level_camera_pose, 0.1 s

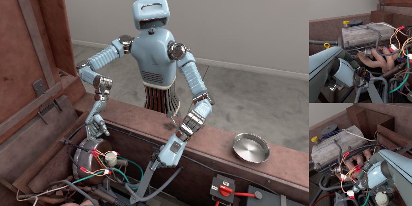R -279 633 488, 65 56 -51, -75 37 -55, 2, tips 17 71 128, 16 109 127, 6 69 81, -9 63 72, -20 61 63. L -53 703 396, -43 84 34, 47 -12 88, 0, tips 19 -72 127, 18 -104 127, 6 -61 77, -10 -65 57, -22 -63 51. Camera 1633, -5 68 73, 100 8 0
R430658372565556449425537445002t500500500i500500500m500500500r500500500l500500500 L487676349457584534547488588000t500500500i500500500m500500500r500500500l500500500

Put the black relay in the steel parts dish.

R434648371566557451428529437001t500501500i501499500m501499500l500500499 L500673351466590526549494587000t500473487i505534487m501500497l501500500
